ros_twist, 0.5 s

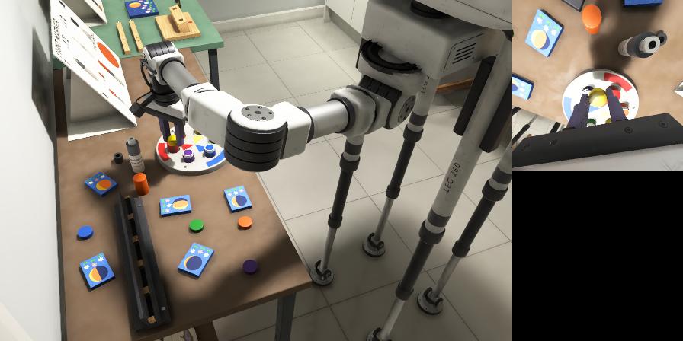R 601 -319 849, 1 0 -100, 49 -87 1, 31. Base. Camera 870 481 1534, -39 -60 -70, -84 54 1

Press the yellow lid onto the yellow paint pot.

twist: {linear: {x: -0.177, y: -0.121, z: -0.018}, angular: {x: 0.00, y: 0.00, z: 0.00}}
gripper: {position: 0.021}
cmd_vel: {linear: {x: 0.000, y: 0.000}, angular: {z: 0.000}}
